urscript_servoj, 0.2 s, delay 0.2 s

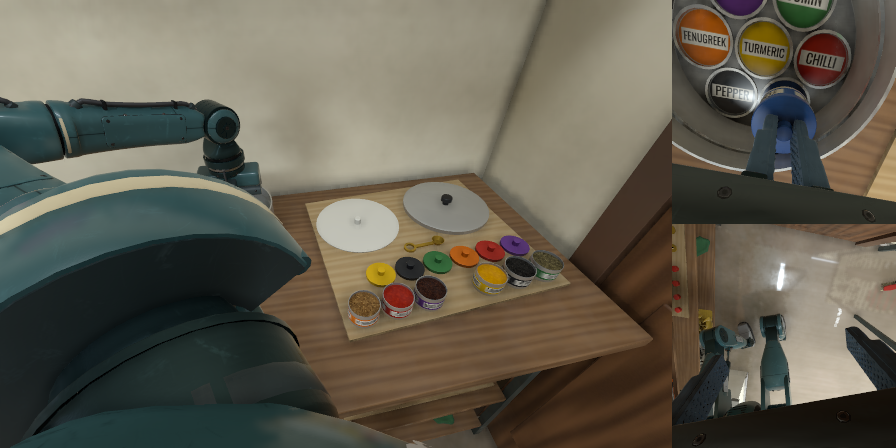R joints 103 62 -76 125 111 -107 66, 338 -238 251, 0 0 -100, 1 -100 0, 110. L joints 75 122 -89 110 93 -77 54, 188 586 81, -1 0 -100, 91 -41 -1, 14. Torso joints 346. Base. Head 55 40. Camera 77 70 483, 43 63 -65, 82 -57 0
servoj([1.8052, 1.0743, -1.3280, 2.1734, 1.9291, -1.8723, 1.1593]) # right
rq_move(0) # right
servoj([1.3118, 2.1218, -1.5535, 1.9136, 1.6268, -1.3448, 0.9371]) # left
rq_move(223) # left
set_torso([0.346])
set_base([0.000, 0.000, 0.0000])
set_head([0.9667, 0.7040])

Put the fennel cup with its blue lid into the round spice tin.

servoj([1.3066, 2.1011, -1.6228, 1.9002, 1.6040, -1.2760, 0.9423]) # left
rq_move(255) # left
